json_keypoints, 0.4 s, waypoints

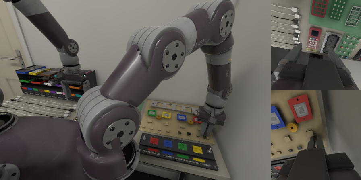R 370 -501 13, 2 0 -100, -10 -99 0, 10. L 332 92 143, 0 0 -100, 0 -100 0, 94. Base. Camera -128 -286 438, 88 19 -44, 22 -98 1
{"right": {"points": [367.5, -500.8, 133.3, 371.2, -485.7, 13.3, 368.1, -516.1, 13.3]}, "left": {"points": [332.3, 91.6, 263.4, 332.0, 34.8, 143.3, 332.0, 148.8, 143.5]}, "base": [0.0, 0.0, 0.000]}

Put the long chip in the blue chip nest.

{"right": {"points": [366.2, -506.0, 149.6, 368.4, -491.9, 29.6, 365.7, -520.8, 29.6]}, "left": {"points": [332.2, 91.5, 263.4, 332.0, 34.7, 143.4, 332.0, 148.7, 143.5]}, "base": [-0.2, -0.2, 0.000]}
